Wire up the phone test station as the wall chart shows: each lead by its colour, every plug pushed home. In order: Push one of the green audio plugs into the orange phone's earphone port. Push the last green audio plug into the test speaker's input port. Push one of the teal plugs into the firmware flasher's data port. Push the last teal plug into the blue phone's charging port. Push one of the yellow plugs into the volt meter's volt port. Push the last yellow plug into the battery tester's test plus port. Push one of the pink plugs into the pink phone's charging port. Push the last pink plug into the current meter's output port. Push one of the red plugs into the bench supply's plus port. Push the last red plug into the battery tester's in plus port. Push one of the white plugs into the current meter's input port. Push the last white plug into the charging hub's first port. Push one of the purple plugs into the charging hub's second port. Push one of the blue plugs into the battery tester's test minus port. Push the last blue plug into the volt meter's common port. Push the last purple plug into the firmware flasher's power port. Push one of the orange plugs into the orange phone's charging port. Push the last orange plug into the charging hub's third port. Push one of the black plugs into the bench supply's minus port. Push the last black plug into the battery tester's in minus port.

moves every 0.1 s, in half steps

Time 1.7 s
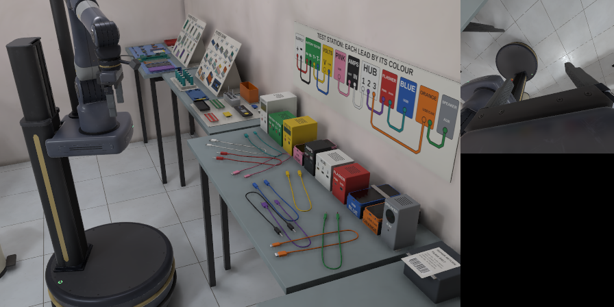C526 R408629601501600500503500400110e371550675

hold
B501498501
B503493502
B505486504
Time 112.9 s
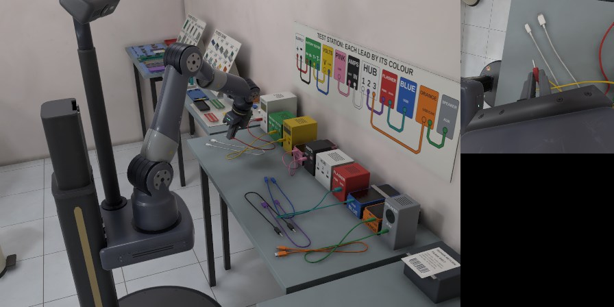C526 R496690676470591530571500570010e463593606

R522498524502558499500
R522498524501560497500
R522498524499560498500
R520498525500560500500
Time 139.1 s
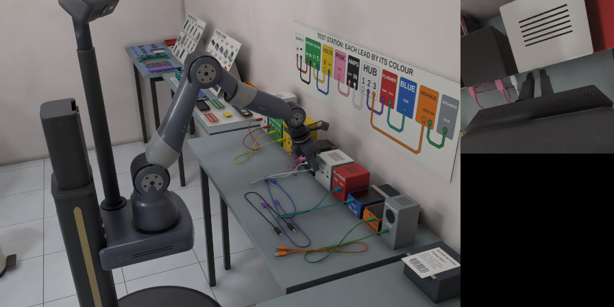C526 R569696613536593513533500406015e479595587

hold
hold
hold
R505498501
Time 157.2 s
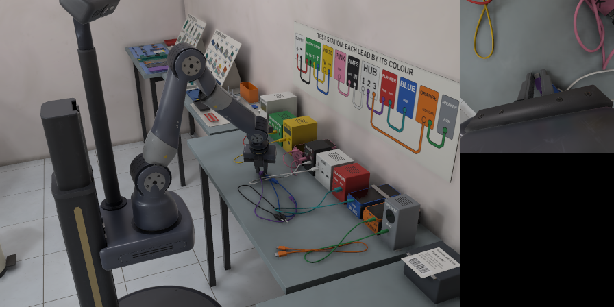C526 R523707633508590542598501480016e466589588

R455496503
R464500503
R478504502500500500510
R488504500500498500509
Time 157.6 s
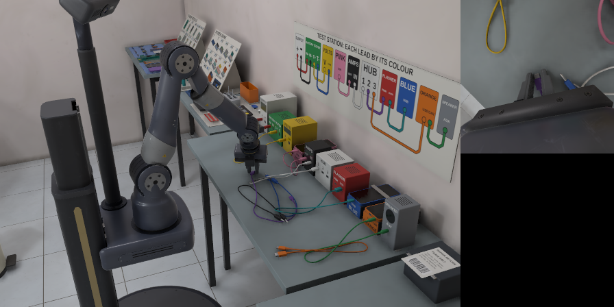C526 R516707634508590542598501480022e462588587

hold
R499500498500500500500
hold
hold
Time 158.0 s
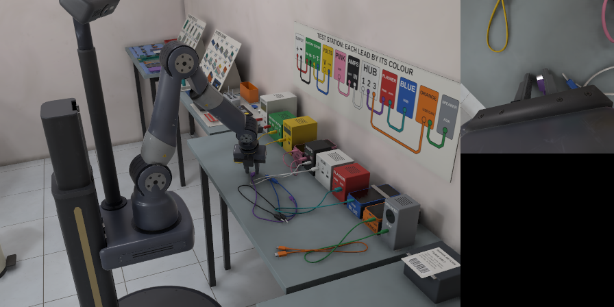C526 R515707634508590542598501481025e462588587

hold
hold
hold
hold
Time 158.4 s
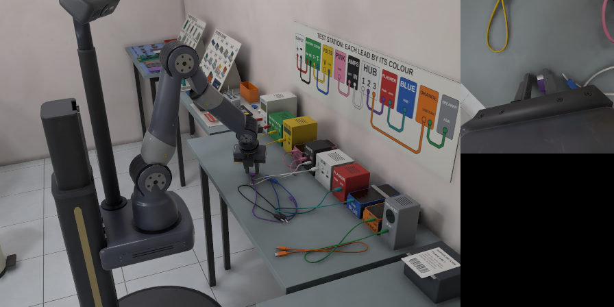C526 R515707634508590542598501481025e462588588

hold
R500500488500498500500
R499500479500496500500
R498502473500494500500
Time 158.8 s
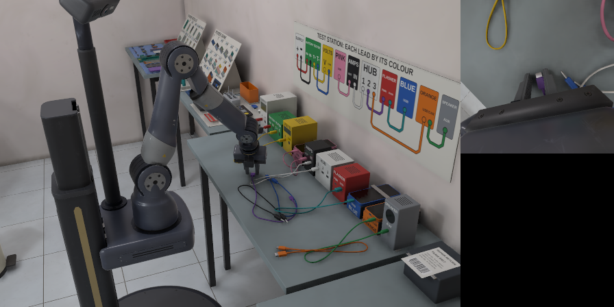C526 R515707632507590542598501482025e462588587

R498502473500494500500
R499504479500496500500
R499504487500498500500
R499506491498498501475
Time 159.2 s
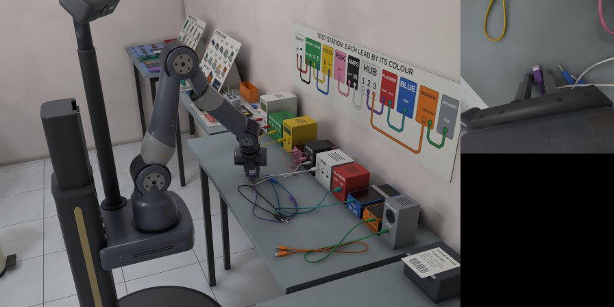C526 R515707628506590543599500486025e462587585

hold
hold
hold
hold
hold
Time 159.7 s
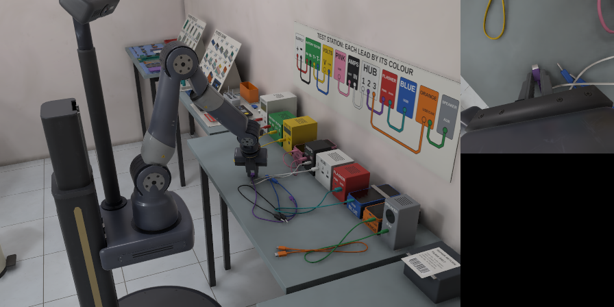C526 R516707628506590543599500486015e462587585

R498490497
R498470497
R504438495
R512418488500504500500
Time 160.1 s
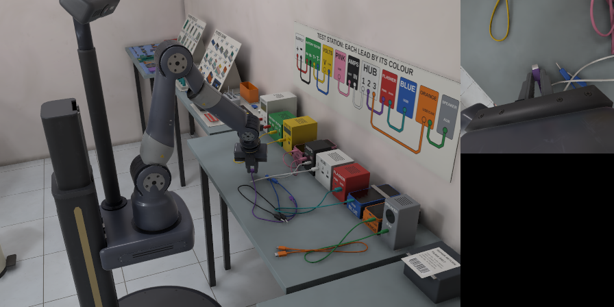C526 R516700627505590542599501486015e457586583

R534432475500516500500
R557460466502528499500
R565484464503538501500
R565494464503548498500
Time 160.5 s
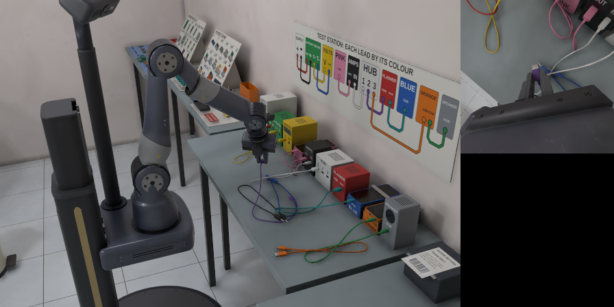C526 R526690620513590541595501468015e453585580

R561498466502550496500
R558498465502552496500
R555498467502552499500
R557498466501552497500
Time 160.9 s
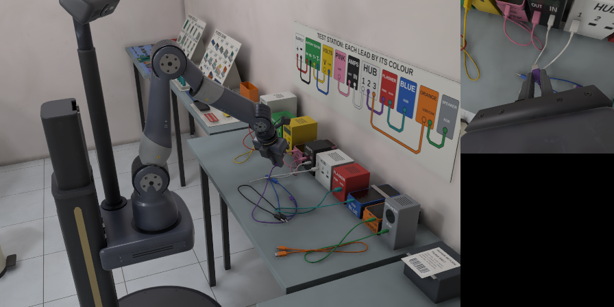C526 R539690613529589535575501434015e456585579

R558498468502550496500
R559498467502550496500
R564500466501548497500
R569506471501542497500
